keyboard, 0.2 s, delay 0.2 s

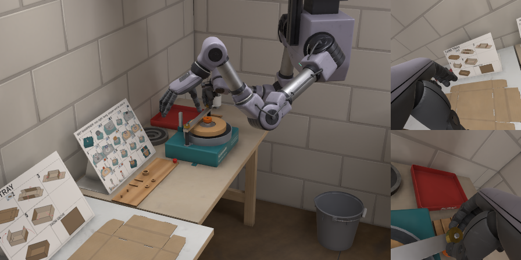R 51 1018 2437, 0 100 0, -37 0 93, 21, tips 12 27 123, 22 62 125, 5 64 125, -12 42 57, -27 39 53. L -53 674 1575, 0 100 0, 99 0 12, 96, tips 15 12 123, 26 -105 124, 5 -106 125, -16 -106 122, -40 -102 103. Base. Camera 1202, -1 43 90, 100 1 0

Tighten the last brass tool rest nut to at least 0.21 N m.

R> e10 x15 thumb 1 1 0 ring 0 2 0
